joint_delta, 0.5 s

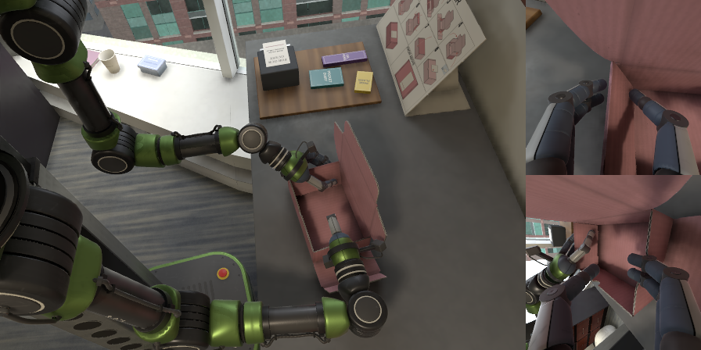R joints 10 7 82 90 -100 77, 519 -80 889, 14 76 -63, 17 -65 -74, 39, tips 0 -28 146, 12 28 147, -12 27 147. L joints -9 -12 104 46 -47 62, 557 110 844, 78 2 -63, 2 -100 -1, 33, tips 0 31 146, 12 -18 147, -12 -20 147. Torso joints 642. Base. Camera 358 -465 1789, 2 55 -84, 97 -22 -11

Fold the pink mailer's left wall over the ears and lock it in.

R500500482505499490513t500500500i500506501m500519501 L521505490538477461492t500500499i500510500m500509500 B500500500
